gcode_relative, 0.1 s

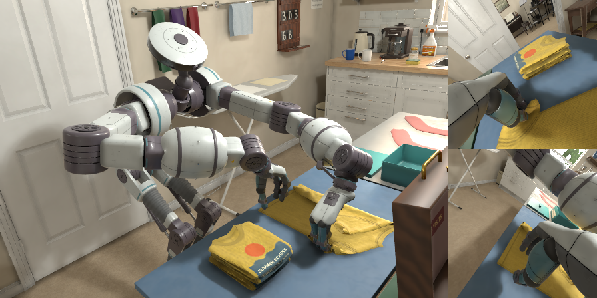R 669 -174 862, 0 1 -100, 19 98 0, 50, tips 21 23 153, 30 93 154, 6 93 154. L 880 -255 821, 1 -1 -100, 12 99 -1, 0, tips 21 -47 154, 30 -65 155, 6 -61 154. Base. Camera 1148 -1053 1485, -55 73 -39, 81 58 -7

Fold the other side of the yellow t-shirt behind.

T1 G91 G1 X0.0 Y0.0 Z0.0 A0.0 B0.0 C0.0 S50.2
